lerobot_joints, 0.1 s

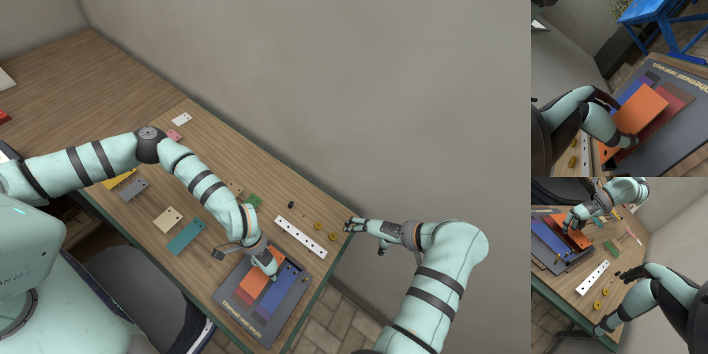R joints 75 69 -46 56 160 -121 -40, 554 -383 1025, 0 0 -100, 0 100 0, 81, tips 13 -10 103, 18 89 104, 3 90 105. L joints 93 9 -77 87 93 -57 23, 357 -226 915, 0 -1 -100, 0 100 -1, 34, tips 13 -7 105, 13 -70 105, 5 -38 53. Torso joints 224. Base. Camera 220 -240 1599, 47 24 -85, 61 -79 11
{"right_j1.pos": 75.0, "right_j2.pos": 68.7, "right_j3.pos": -46.3, "right_j4.pos": 55.6, "right_j5.pos": 159.8, "right_j6.pos": -121.1, "right_j7.pos": -40.1, "right_grip.pos": 100, "right_thumb_x.pos": 12.7, "right_thumb_y.pos": -10.5, "right_thumb_z.pos": 103.3, "right_index_x.pos": 17.8, "right_index_y.pos": 89.1, "right_index_z.pos": 104.2, "right_middle_x.pos": 3.4, "right_middle_y.pos": 89.7, "right_middle_z.pos": 105.3, "left_j1.pos": 93.4, "left_j2.pos": 9.4, "left_j3.pos": -76.9, "left_j4.pos": 87.0, "left_j5.pos": 93.0, "left_j6.pos": -57.2, "left_j7.pos": 23.3, "left_grip.pos": 42, "left_thumb_x.pos": 13.0, "left_thumb_y.pos": -7.2, "left_thumb_z.pos": 104.6, "left_index_x.pos": 12.9, "left_index_y.pos": -70.2, "left_index_z.pos": 105.2, "left_middle_x.pos": 5.5, "left_middle_y.pos": -37.6, "left_middle_z.pos": 52.9, "t1.pos": 223.9, "forward.pos": 0.0, "left.pos": 0.0, "turn_left.pos": 0.0}

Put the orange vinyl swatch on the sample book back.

{"right_j1.pos": 75.0, "right_j2.pos": 68.7, "right_j3.pos": -46.3, "right_j4.pos": 55.6, "right_j5.pos": 159.8, "right_j6.pos": -121.1, "right_j7.pos": -40.1, "right_grip.pos": 100, "right_thumb_x.pos": 12.6, "right_thumb_y.pos": -10.3, "right_thumb_z.pos": 103.3, "right_index_x.pos": 17.8, "right_index_y.pos": 89.0, "right_index_z.pos": 104.3, "right_middle_x.pos": 3.4, "right_middle_y.pos": 89.6, "right_middle_z.pos": 105.3, "left_j1.pos": 93.8, "left_j2.pos": 9.1, "left_j3.pos": -77.2, "left_j4.pos": 86.8, "left_j5.pos": 93.1, "left_j6.pos": -57.7, "left_j7.pos": 23.6, "left_grip.pos": 23, "left_thumb_x.pos": 13.7, "left_thumb_y.pos": -23.4, "left_thumb_z.pos": 102.9, "left_index_x.pos": 13.4, "left_index_y.pos": -55.3, "left_index_z.pos": 104.2, "left_middle_x.pos": 5.5, "left_middle_y.pos": -37.1, "left_middle_z.pos": 53.5, "t1.pos": 223.9, "forward.pos": -0.1, "left.pos": 0.0, "turn_left.pos": 0.0}
